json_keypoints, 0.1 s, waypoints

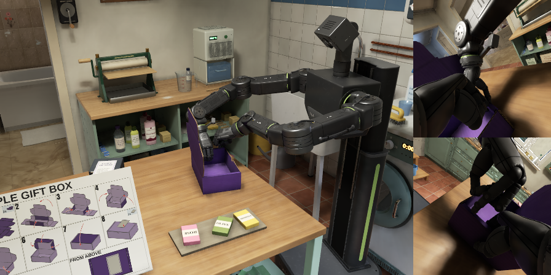R 576 -115 34, -6 -1 -100, -7 100 0, 4, tips 13 31 104, 18 49 105, 4 48 104, -10 47 101, -23 47 92. L 529 -109 85, 18 -25 -95, -87 40 -27, 0, tips 18 -37 68, 15 -38 104, 5 -37 62, -8 -34 55, -19 -33 50. Base. Camera 922 1257 765, -22 -89 -41, -97 25 -3
{"right": {"points": [583.8, -114.5, 153.3, 576.9, -127.4, 33.6, 575.2, -103.1, 33.5], "thumb": [13.0, 31.1, 103.6], "index": [18.0, 48.5, 105.1], "middle": [3.8, 47.6, 103.6], "ring": [-9.7, 47.1, 101.3], "little": [-23.2, 46.6, 91.6]}, "left": {"points": [507.0, -78.7, 198.7, 520.1, -104.7, 81.8, 537.6, -112.8, 87.3], "thumb": [18.0, -36.8, 67.5], "index": [14.8, -38.1, 103.9], "middle": [5.4, -36.8, 62.2], "ring": [-8.5, -34.0, 55.5], "little": [-18.5, -32.9, 50.1]}, "base": [0.0, 0.0, 0.000]}

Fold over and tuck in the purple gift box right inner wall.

{"right": {"points": [584.1, -116.6, 152.2, 577.7, -126.1, 32.3, 576.3, -105.6, 32.5], "thumb": [13.0, 33.1, 102.7], "index": [18.0, 47.5, 104.1], "middle": [3.8, 46.5, 102.6], "ring": [-9.7, 46.1, 101.3], "little": [-23.1, 46.5, 91.6]}, "left": {"points": [509.2, -81.0, 197.7, 520.9, -104.8, 80.3, 538.5, -112.8, 85.4], "thumb": [18.7, -37.4, 67.2], "index": [13.8, -42.2, 104.9], "middle": [5.7, -36.4, 62.9], "ring": [-8.7, -33.2, 55.4], "little": [-18.4, -32.9, 50.0]}, "base": [0.0, 0.2, 0.000]}
